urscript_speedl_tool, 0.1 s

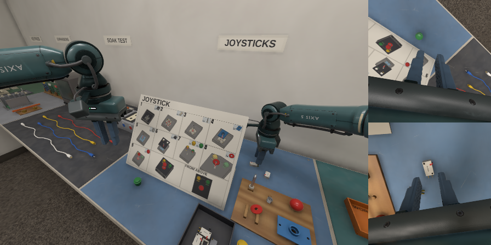R 302 426 434, 0 100 -1, 31 1 95, 30. L -204 247 322, -1 100 0, -100 -1 9, 21. Base. Camera 473, 0 51 86, 100 0 0

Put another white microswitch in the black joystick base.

speedl(in_tool([0.005, -0.001, 0.041, 0.00, 0.00, 0.00]), a=5) # right
rq_move(186) # right
speedl(in_tool([0.000, 0.000, 0.000, 0.00, 0.00, 0.00]), a=5) # left
rq_move(207) # left
set_base([0.000, 0.000, 0.00])
